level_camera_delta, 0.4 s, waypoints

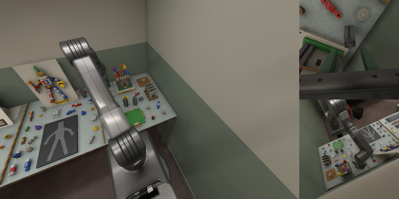R -403 609 770, 10 98 15, -82 0 57, 50. Base. Camera 744, 0 77 63, 100 0 0

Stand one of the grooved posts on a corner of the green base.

R497572500500498500500 B500500500
